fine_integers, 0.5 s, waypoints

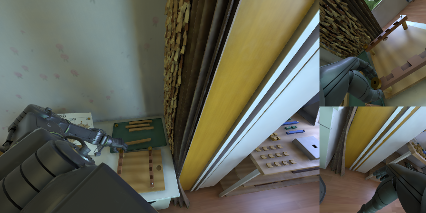R 222 -260 734, -9 -3 -100, 95 29 -10, 81, tips 13 -10 103, 18 89 104, 3 90 105, -11 90 102, -24 88 86. L 277 460 840, 0 0 -100, -74 67 0, 32, tips 12 -17 104, 20 -61 105, 5 -61 105, -8 -34 55, -18 -33 50. Base. Head 35 45. Camera 117 49 1596, 58 41 -70, 58 -81 0
22210,-25981,73383,-18302,-24812,1229,8060,1255,-1038,10328,1774,8900,10427,331,8963,10528,-1054,8992,10217,-2363,8786,8575,27744,46035,84020,-12791,28686,-47,3185,1208,-1686,10434,2000,-6138,10541,504,-6123,10525,-804,-3374,5534,-1817,-3307,4983,0,0,0,6188,7791

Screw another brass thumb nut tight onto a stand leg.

22236,-25971,73380,-18297,-24806,1225,8060,1252,-1034,10330,1776,8898,10428,330,8961,10529,-1056,8989,10218,-2364,8784,8576,27527,46100,83979,-14761,27734,-62,3151,1214,-1675,10435,1998,-6167,10539,503,-6129,10522,-804,-3374,5544,-1802,-3288,4931,-4,-2,-3,6167,7785
